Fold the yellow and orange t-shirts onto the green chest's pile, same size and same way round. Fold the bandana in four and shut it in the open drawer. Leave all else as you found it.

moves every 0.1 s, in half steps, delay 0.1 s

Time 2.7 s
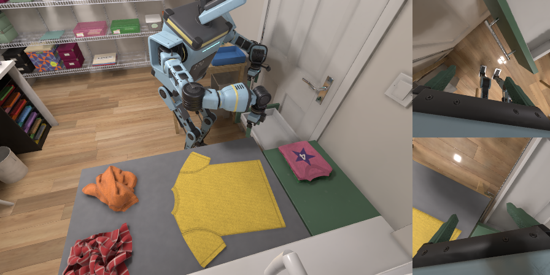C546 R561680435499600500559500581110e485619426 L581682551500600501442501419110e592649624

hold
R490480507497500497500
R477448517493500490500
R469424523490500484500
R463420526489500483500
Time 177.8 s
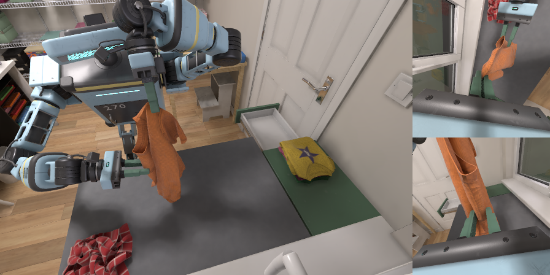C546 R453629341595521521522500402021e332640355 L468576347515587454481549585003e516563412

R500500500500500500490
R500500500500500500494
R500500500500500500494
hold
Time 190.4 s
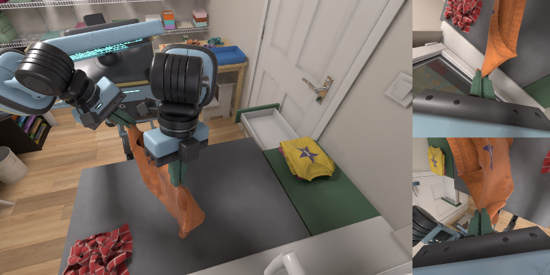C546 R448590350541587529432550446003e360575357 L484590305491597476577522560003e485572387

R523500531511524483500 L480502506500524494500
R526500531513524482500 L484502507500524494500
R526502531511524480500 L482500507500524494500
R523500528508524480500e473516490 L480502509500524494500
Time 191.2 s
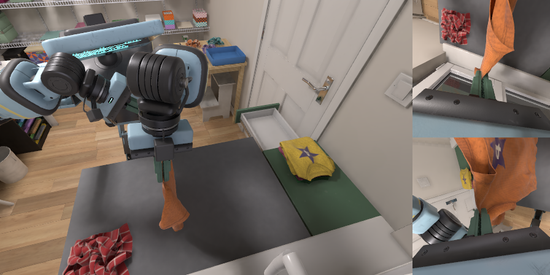C546 R459591363571567521436574480003e348581353 L476591308490597479595516528003e488573388

hold
hold
hold
hold
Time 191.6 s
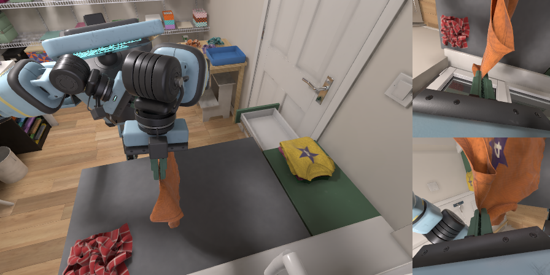C546 R461591365576563518439578486003e346581353 L474591309490597479596514522003e490572388

hold
B500502500
B500505500
B499509500
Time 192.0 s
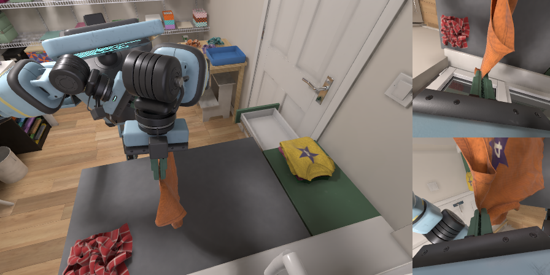C546 R462591365576563518439578486003e347581353 L474591309490597479596514523003e491572388

B498512500
B498516500
B498519500
B498522500
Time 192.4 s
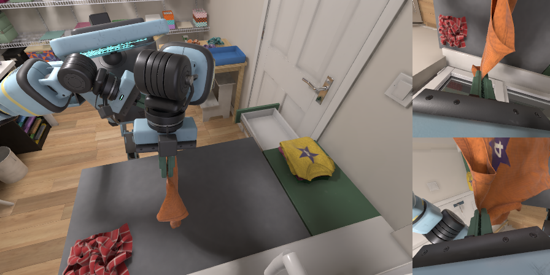C546 R467591368576563518439578486003e353581355 L480591311490597479596514523003e497572391

B497525500
B497528500
B497531500
B497533500
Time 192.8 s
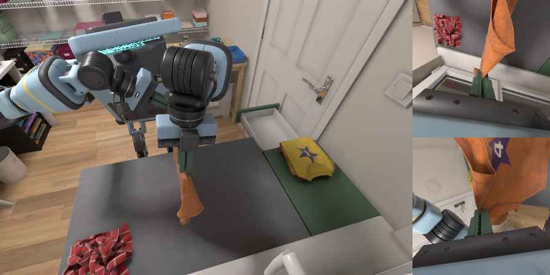C546 R476591371576563518439578486003e361581358 L489591314490597479596514523003e505572393

B496534500
B496536500
B496538500
B496539500
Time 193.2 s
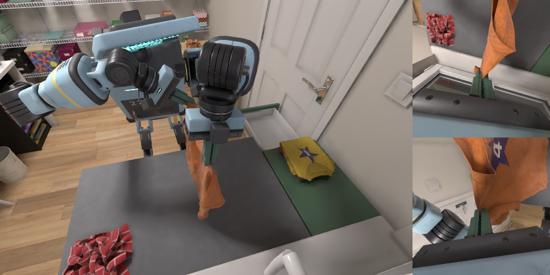C546 R490591375576563518439578486003e376581362 L503591319490597479596514523003e519572398

B496539500
B496539500
B496539500
B496538499
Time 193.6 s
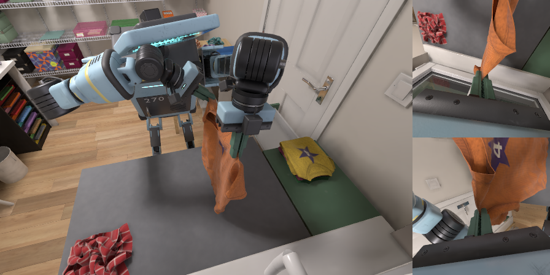C546 R508591381576563518439578486003e396581369 L521591325490597479596514523003e539572405

B496537499
B496537500
B496535500
B496533500
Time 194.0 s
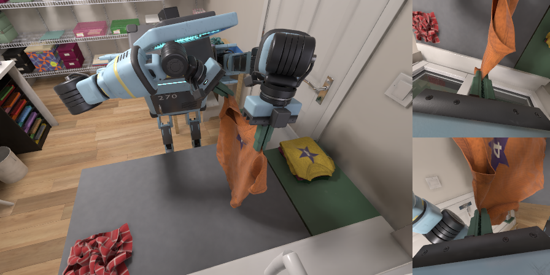C546 R522591386576563518439578486003e407581373 L535591330490597479596514522003e550572409

B496531500
B497529500
B497526500
B498523500
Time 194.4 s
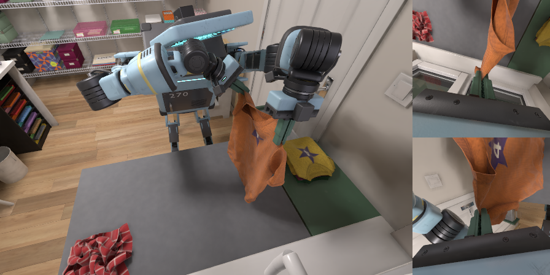C546 R536591391576563517439578486003e422581379 L549591335490597479596515522003e566572414

B498520500
B498516500
B498513500
B499510500
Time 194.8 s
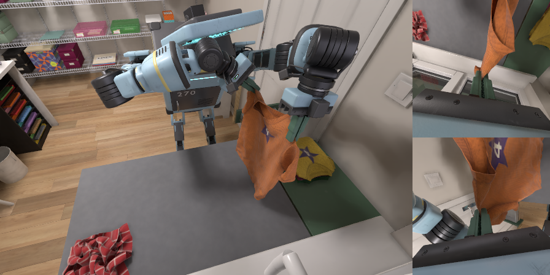C546 R543591393576563518439578486003e428581381 L556591337490597479596515522003e572572416

B500506500
hold
hold
hold
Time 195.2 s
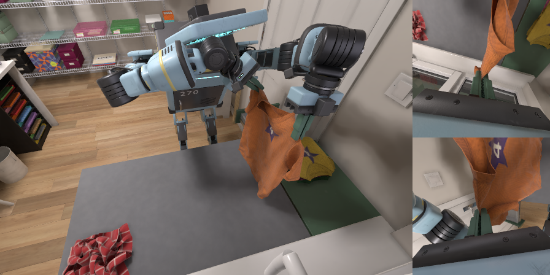C546 R546591394576563518439578486003e431581382 L559591338490597479596515522003e575572417

hold
hold
hold
hold
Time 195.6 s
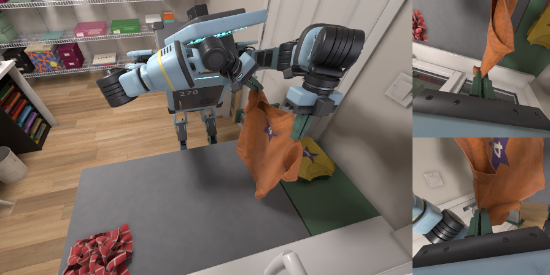C546 R546591394576563518439578486003e431581382 L559591338490597479596514522003e574572417

hold
hold
hold
hold
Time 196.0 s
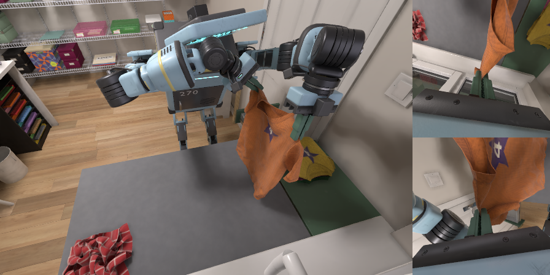C546 R546591394576563518439578486003e431581382 L559591338490597479596514522003e574572417

hold
hold
hold
hold
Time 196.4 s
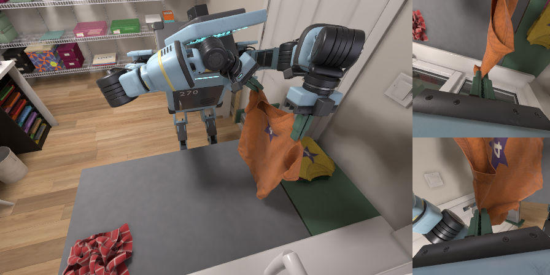C546 R546591394576563518439578486003e431581382 L559591338490597479596514522003e574572417

hold
hold
hold
hold
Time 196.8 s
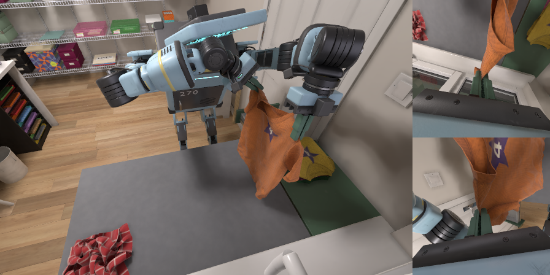C546 R546591394576563518439578486003e431581382 L559591338490597479596514522003e574572417

hold
hold
hold
hold
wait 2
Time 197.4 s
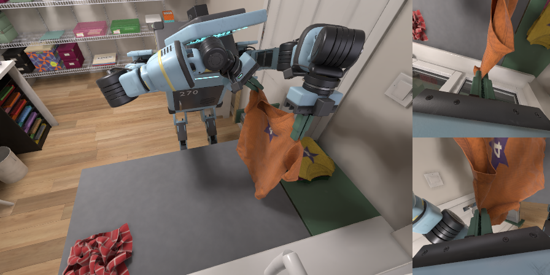C546 R546591394576563518439578486003e431581382 L559591338490597479596514522003e574572417

hold
hold
hold
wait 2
R490522499499502501500 L490520499
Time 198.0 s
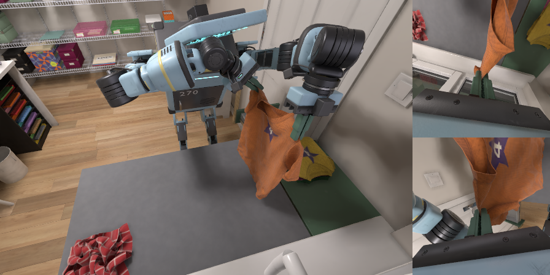C546 R546591394576563518439578486003e431581382 L559591338490597479596514522003e574572417

R482542499497502503500 L479542499
R475550497497502503500 L472552497500502500500
R470546496497504503500 L469548497
R466544497496504504500 L467544496
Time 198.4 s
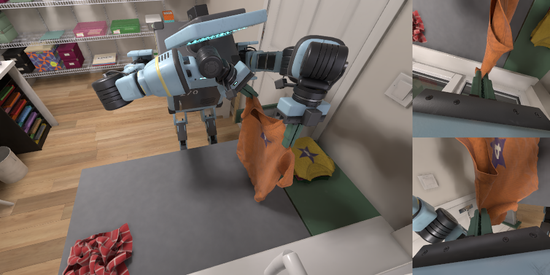C546 R542599394575565515437576486003e427583381 L554599337490597479597514522003e578576416

R465544496 L465542496
R463542495499500504500 L462542493
R462542493497502506500 L462542493
R462540493497502506500 L462540493e490516490
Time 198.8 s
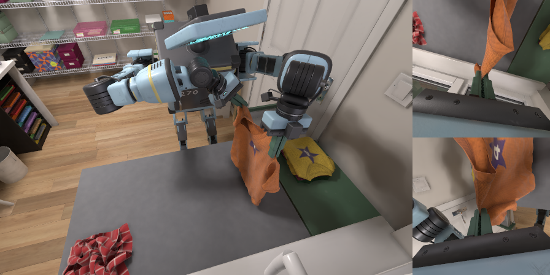C546 R533609393573567512434574485003e417587380 L546610336490597479597514522003e578583414

R462540493499502504500 L462540496e491510494
R462540493499500504500 L460540495e489516492
R463540492 L462540493e486520489
R463540492499500501500 L463540492e484518490
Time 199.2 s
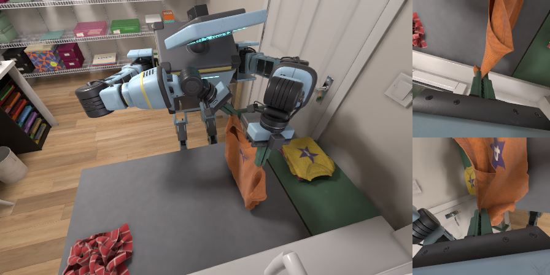C546 R526617391571569511432572484003e411590380 L538617335490597479597514522003e576585413

R462540493499502501500 L465540493
R462538493 L460540495
R462540493500500503500 L460540495
R462540490499500504500 L460540492
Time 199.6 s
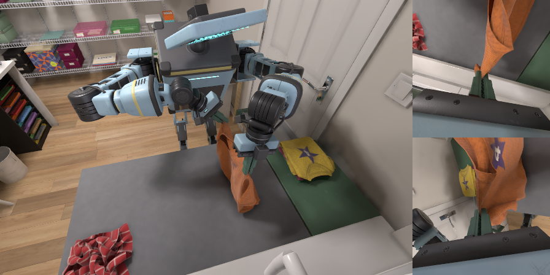C546 R518626390571570510432571485003e403595381 L530626333490597479597514522003e573589410

R462540493 L462538493
R462540493499502501500 L462540493
R460540492499502501500e460516514 L460538492
R460538492 L460538492
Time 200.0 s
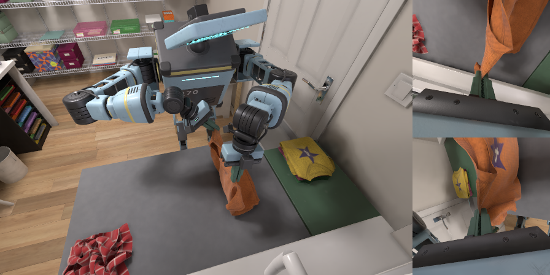C546 R509634388570571508430570484003e395600383 L522634331491597479597514522003e567593408

R460538492499500504500 L460538492
R460538492 L460538492
R459538490 L460538492
R459538490499502501500 L460538492
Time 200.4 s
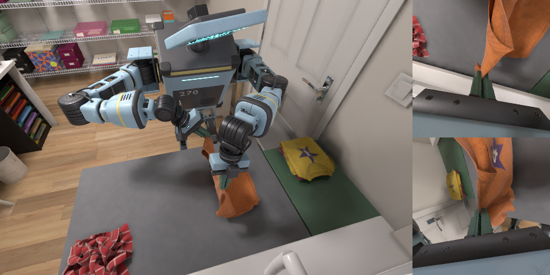C546 R499644386568573508429569484003e385605388 L512644329490597479597514522003e558599405

R463534492 L463534492
R477522494500500503500 L475522494
R492508497
hold
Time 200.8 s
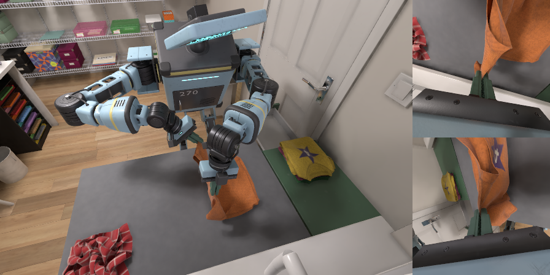C546 R494648385567573507428568484003e380607390 L507649328491597479597514522003e553601405

hold
hold
hold
hold
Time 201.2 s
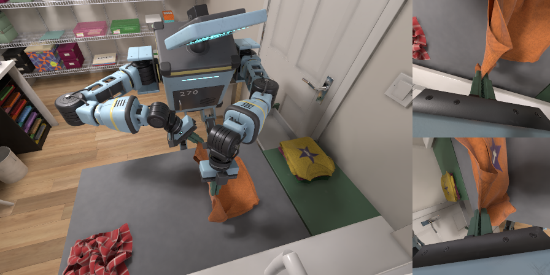C546 R494648385567574507428567484003e381607390 L507648328491597479597514522003e553601405

hold
hold
hold
hold
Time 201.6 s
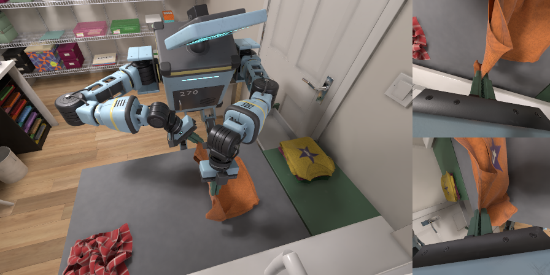C546 R494648385567574507428567484003e381607390 L507648328491597479597514522003e553601405

hold
hold
hold
hold
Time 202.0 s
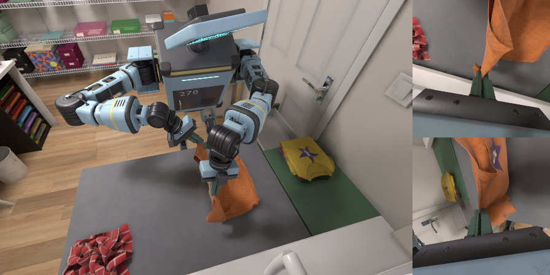C546 R494648385567574507428567484003e381607390 L507648328491597479597514522003e553601405

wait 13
R503500500 L503500500
R504500501 L506500503e510492501 B500499499
R508500503 L510500504 B501497498
R510500504499498499500 L513500504500498500500 B502496497
R511500506 L514500506 B502496497
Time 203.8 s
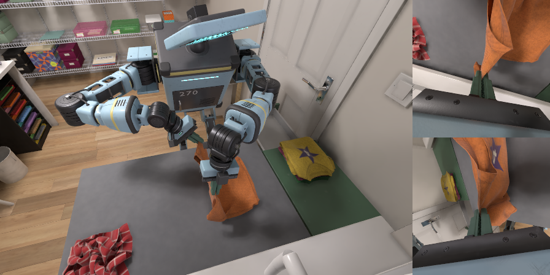C546 R495648385567574507428567484003e381607390 L507648328491597479597514522003e554600404

R514500506500498500500 L518500507 B502495496
R520500508e520492489 L524500510500498500500 B502494495
R521500510500498500500e520490489 L526500511 B503493494
R523500511 L528500511500498500500 B503492494
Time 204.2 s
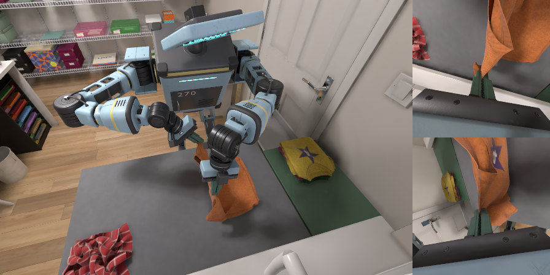C546 R495649385567574507428567484003e380607388 L507649328491597479597514522003e556601403

R527500513500496500500 L534500511500496500500 B503490493
R530502513 L537502514 B504490492
R531498514500496500500 L537498517500498500500 B504489491
R534500514 L540500517501496501500 B504489491
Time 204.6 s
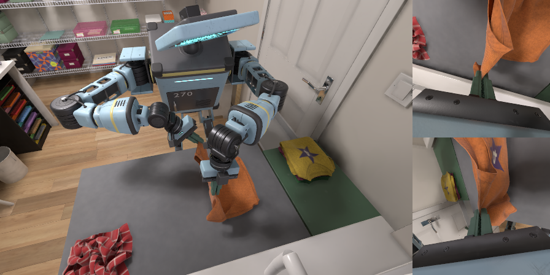C546 R495649385567574507428567484003e380606384 L507648328491597479597514521003e560600400

R535500515500496500500 L544502518501496501500 B504488491
R538500518501496499500 L547500518500496500500 B505487490
R540498520501496499500 L548500520500496500500 B505486489
R541498518500496500500e542492483 L548500520501496499500e550496518 B506486489
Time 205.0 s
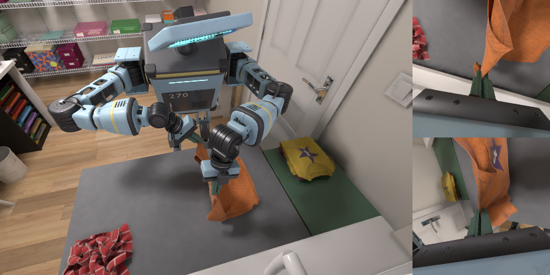C546 R495649385568573507428568484003e380606380 L507648328490597479596515522003e564601397

R541500518500496500500e545490483 L552500521501496499500e550494521 B506486489
R544500521500496500500 L555500521500496500500e551494522 B506485488
R544500521500494500500 L554500522500494500500 B505485488
R544500521 L554500522 B505484488
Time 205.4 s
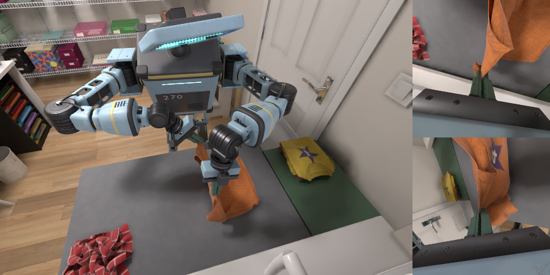C546 R495648385567574507428568484003e381604377 L508648328490597479597514522003e565600395

R547502521500496500500 L557504525501496501500 B506484488
R550498521500494500500 L558498524501494501500 B506484487
R547500521500494500500 L558500524 B506484487
R545500522500496500500 L558500524500496500500 B506484487
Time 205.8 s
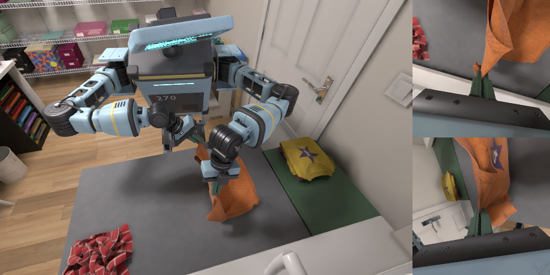C546 R495649385567574507428567484003e381604373 L508649328490597479597515522003e567601394

R548498522500496500500 L558500524500494500500e545494531 B506483488
R547500521500494500500 L557500522501494499500e544494532 B506484488
R547500521 L555500524500496500500 B506484488
R547500521500496500500 L554500522500496500500 B506484487
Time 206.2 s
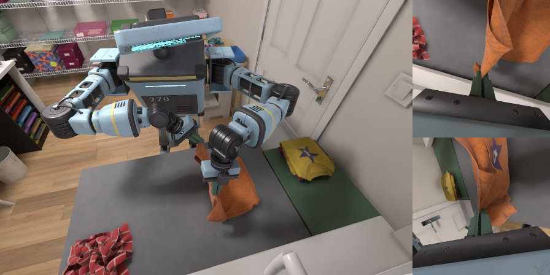C546 R495649385567574507428567484003e381604372 L508649328490597479597514522003e567600394

R547498521499494499500 L555498521500496500500 B506484488
R541500521 L552500521501496499500 B506485488
R543500520501496499500e544494498 L552502521500494500500 B505486489
R541498518501496499500e542494500 L550500521 B505486489
